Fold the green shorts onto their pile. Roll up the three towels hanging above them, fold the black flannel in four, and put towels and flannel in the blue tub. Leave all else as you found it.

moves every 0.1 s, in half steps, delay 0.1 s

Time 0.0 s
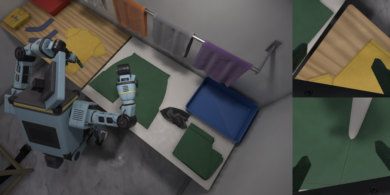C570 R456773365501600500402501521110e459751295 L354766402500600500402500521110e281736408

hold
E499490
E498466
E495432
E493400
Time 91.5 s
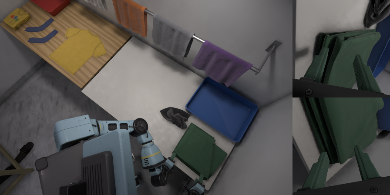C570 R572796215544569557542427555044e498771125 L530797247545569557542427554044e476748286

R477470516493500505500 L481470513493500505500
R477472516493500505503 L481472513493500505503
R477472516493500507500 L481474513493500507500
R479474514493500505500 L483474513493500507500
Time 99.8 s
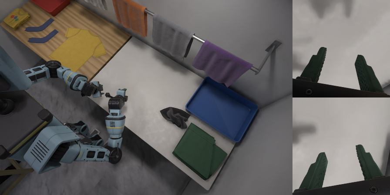C570 R448787356512577563514436575050e435770248 L402794365512593534479469593050e329747385

L533502507431434467500e459504526
L541484516427426465500e455502526
L546466526423418465500e452500524
L550446545417414466500e450500523
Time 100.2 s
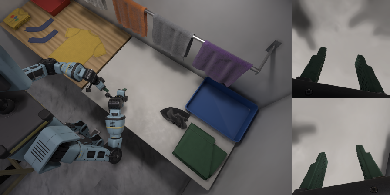C570 R448787356512577563514436575050e435770248 L411792368532594488429532562050e318748392

L552426565415410466500e448500523
L548410587413410466500e446500523
L540394610411412464500e446496521
L526388631413416462500e446496517
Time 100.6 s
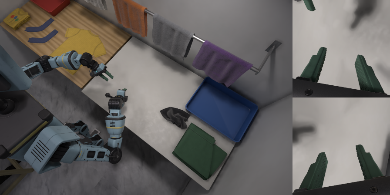C570 R448787356512577563514436575050e435770248 L421776383564570468424564488050e310747395

L510386648415420462500e448496515
L492390654419426462500e453496514
L476396654425434463500e457496510
L462404647433444464500e461496508
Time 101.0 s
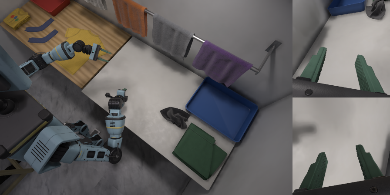C570 R448787356512577563514436575050e435770248 L422752415593531482469546417050e299746399

L456420632443452465500e467496507
L455436612453462469500e471498505
L457448590464470475500e478496504
L468466563476480482500
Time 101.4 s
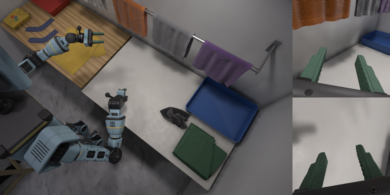C570 R448787356512577563514436575050e435770248 L413735442600505507506510401050e292745401

L479480536487488489500
L493494513
L500498502498498500500
hold
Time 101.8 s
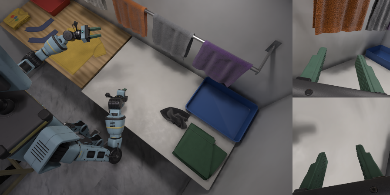C570 R448787356512577563514436575050e435770248 L409731449599500514514500401050e290745401

hold
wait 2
R498500502502500502500
R494498503501502506500
R489498507503502510500e502498502
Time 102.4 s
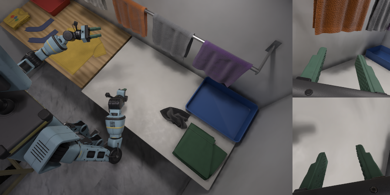C570 R447787356511576564514435575050e435770248 L409731449599500514514500401050e289744401

R485496509505502514500e506496503
R483496510504502516500e504498502
R479494512506504521500e502500504
R475490514506504525500e504498504
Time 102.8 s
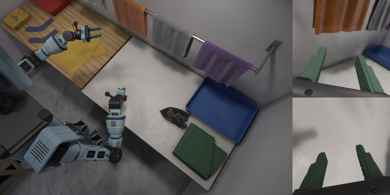C570 R445786357505575565522435573050e435770249 L409732449599500514514500401050e289745401

R472490516507506529500e504498504
R470486517507506533500e503498506
R468484517507506537500e503498506
R466480519506508539500e503496506
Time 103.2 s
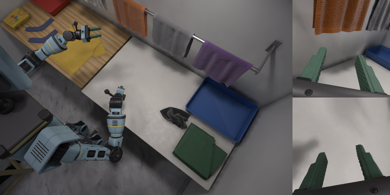C570 R438783361490571570541439568050e436770250 L409731449599500514514500401050e289744401

R464476519506508543500e503496506
R462470521508508547500e505496507
R462468521505510551500e505498507
R464462519503510555500e505496509
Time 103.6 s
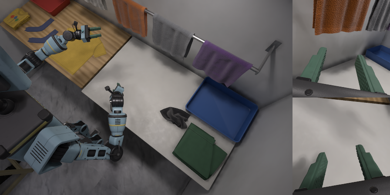C570 R430778366473561575564453561050e437769252 L409732449599500514514500401050e289745401

R466456519503510558500e505496511
R468452519500510562500e505494511
R470448519498510566500e507496511
R476438520498510568500e507494511
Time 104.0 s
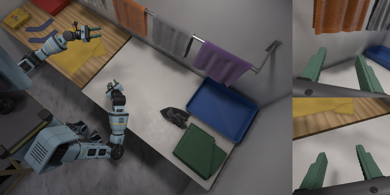C570 R423770369458546578581481556050e438768254 L409732449599500514514500401050e289744401

R482438516495510572500e507496511
R488428517495508576500e507494511
R494430518491506577500e505494513
R502424518489506579500e505492513
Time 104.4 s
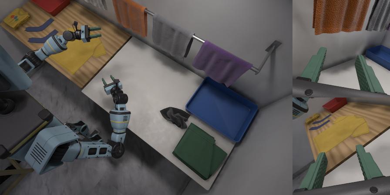C570 R419754374444518581581534548050e440766257 L409731449599500514514500401050e289744401

R511426515486504583500e505494511
R519428516486502585500e507494511
R529428517486500587500e507494513
R539428516484498589500e507492513
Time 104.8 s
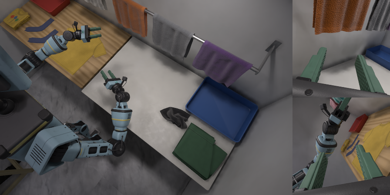C570 R421740377443494582551575541050e441765259 L409732449599500514514500401050e289745401

R545432516482496591500e505492513
R553438517481494593500e505494513
R559444518481492593500e505494514
R565454518481490595500e507492513
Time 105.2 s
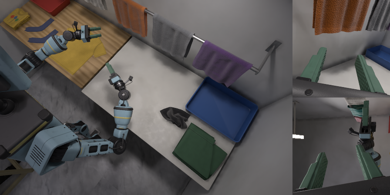C570 R431725381454468583490595530050e443763262 L409731449599500514514500401050e289744401

R569458518483488595500e507490513
R572468521483486597500e505492514
R574478521483484597500e505492514
R572486521485482595500e507490513
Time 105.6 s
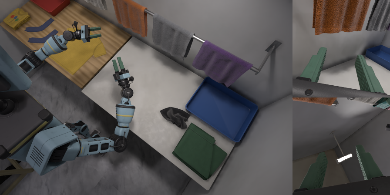C570 R448715385478453586421560513050e445761265 L409731449599500514514500401050e289744401

R570496521485482595500
R568502522485480595500
R564510522487480595500
R558516521489480593500
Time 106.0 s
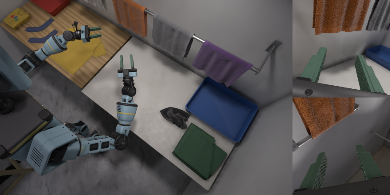C570 R461714389498454589400502498050e446759267 L409731449599500514514500401050e289744401

R552522521489480593500
R546524520491480592500
R540528520492480590500
R530530521492480588500
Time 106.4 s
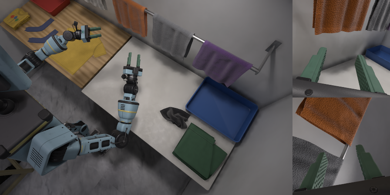C570 R474719394514465593429431485050e448756271 L409731449599500514514500401050e289744401

R524530518494480586500
R516530518494482584500
R512530517495482580500e501494512
R504526516495482578500e503492512
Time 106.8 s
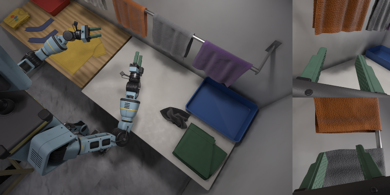C570 R479725398518478596480404482050e449754272 L409731449599500514514500401050e289744401

R501524514495482576500
R495520512495484572500
R491518511494484568500
R487516511494484566500e505490509
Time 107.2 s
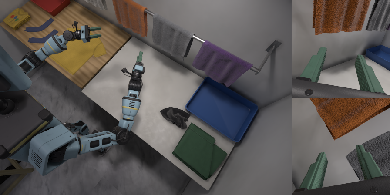C570 R479730401514491599537408486050e450752274 L409731449599500514514500401050e289744401

R487508509496484562500e510486505
R487508507497486558500e505490507
R485506507495486554500e503492506
R484502504495486550500e503492506
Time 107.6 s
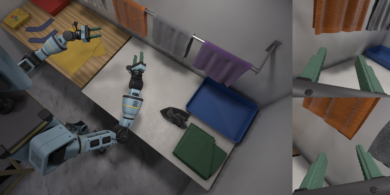C570 R476733403504499600579439496050e451750277 L409731449599500514514500401050e289744401

R484500503496488546500e502494504
R484496503496490542500e502494504
R486496503496490540500e502494504
R486498503497490536500e502494504
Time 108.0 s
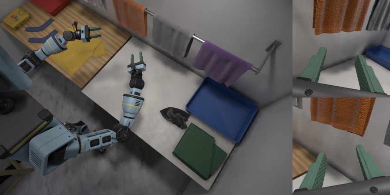C570 R473733404496501600594466504050e451749277 L409731449599500514514500401050e289744401

R488496501497492530500e502494504
R490496501498492524500e502496502
R492496501498494520500e502498502
R492496501498494518500e502498502
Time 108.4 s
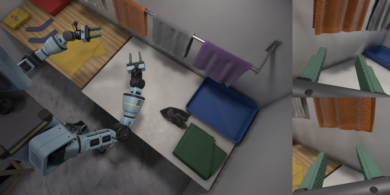C570 R470732404489501599599491511050e452748278 L409732449599500514514500401050e289745401

R494494499501496514500e502496500
R498498498499498508500
R498500500500498504500
R500500500
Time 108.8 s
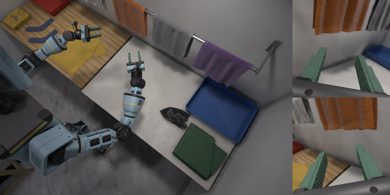C570 R469731404486500599599499514050e452747278 L409731449599500514514500401050e289744401

R500502500
hold
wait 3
R498500502
hold
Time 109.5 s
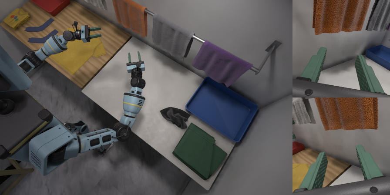C570 R469731404486500599599500514050e452747278 L409731449599500514514500401050e289744401

hold
hold
E497503
E482522
E457552
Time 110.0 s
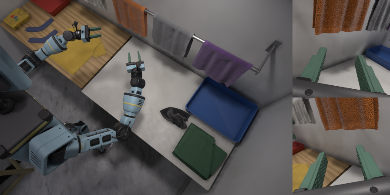C570 R469731404486500599599500514050e452747279 L409731449599500514514500401050e289744401

E428587
E405615
E392630
E392630
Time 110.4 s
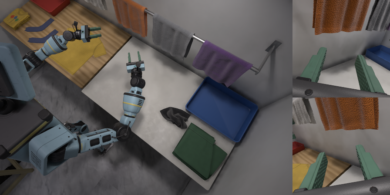C570 R469731404486500599599500514050e452747279 L409731449599500514514500401050e289744401

E406613
E431583
hold
hold
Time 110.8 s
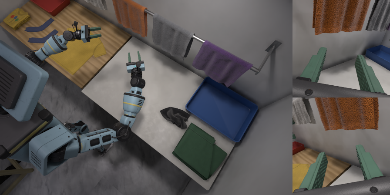C570 R469731404486500599599500514050e452747279 L409731449599500514514500401050e289744401

hold
hold
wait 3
E500495
E500476
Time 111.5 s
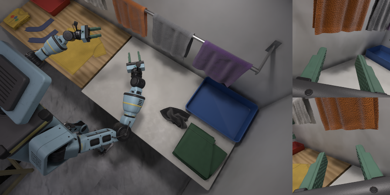C570 R469731404486500599599500514050e452747279 L409731449599500514514500401050e289744401

E500445
E500411
E500384
E500368
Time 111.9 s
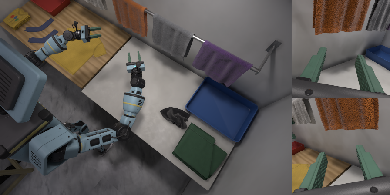C570 R469731404486500599599500514050e452747279 L409731449599500514514500401050e289744401

E500366
E500380
E500408
E500444
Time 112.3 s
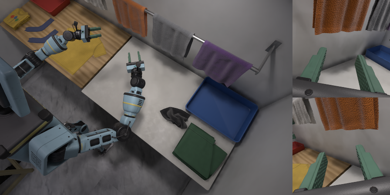C570 R469731404486500599599500514050e452747279 L409731449599500514514500401050e289744401

hold
hold
hold
hold
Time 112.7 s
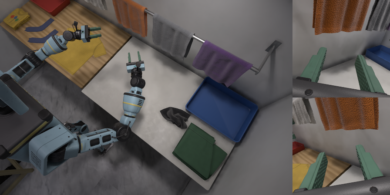C570 R469731404486500599599500514050e452747279 L409731449599500514514500401050e289744401

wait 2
L500498500
R500498500 L500496500
R500496500e509504498 L500496500502500499500e496502508
R500496500e516508498 L500498500e492506516
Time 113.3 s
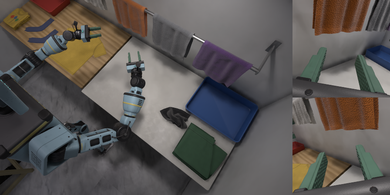C570 R469731404486500599599500514050e452747279 L409731449599500514514500401050e289744401

R500500500e522514496 L500502500e488510521
Re528512497 L498488501e488506527
Re529514496 Le488506527
Re530516497 Le487508530
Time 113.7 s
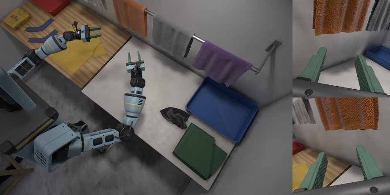C570 R469731404486500599599500514050e457751278 L409731449599500514514500401050e287746407

Re532518499 L500492500e488510531
R500496500e531522502 Le490512530
Re530522503 Le493514528
Re525522504 Le495516524
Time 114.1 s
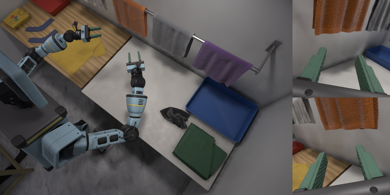C570 R469731404486500599599500514050e462754278 L409731449599500514514500401050e285748412

R500498500e521524504 L500498500e498520521
Re518526507 Le502522519
Re516526508 L500500500e502526516
R500498500e514526509 Le504526515
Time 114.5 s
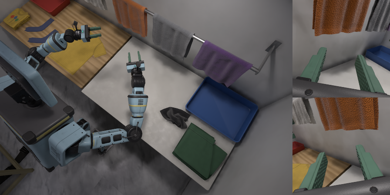C570 R469731404486500599599500514050e467759279 L409731449599500514514500401050e284753416

R500500500e513526510 Le505526514
Re512526509 L500500500e507528512
Re510524510 Le512536509
R500500500e509520508 Le521546504
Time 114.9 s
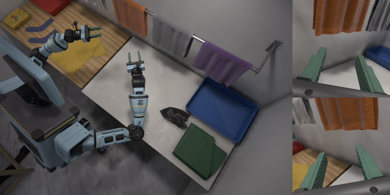C570 R469731404485500599599500515050e470765281 L409731449599500514514500401050e285758419

Re506516508 L502500499e524548499
R502504499e505514506 Le522540499
Re504510505 L501504502e516530498
Le512520499
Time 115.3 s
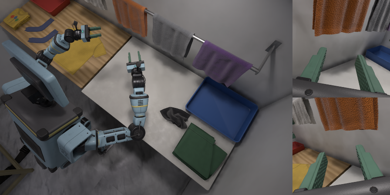C570 R469731404485500599599500515050e472769283 L409731449599500514514501401050e291769420

hold
hold
R501502504500500500517 L503502500498500501517
R507502522499496498500 L522504509498504501500
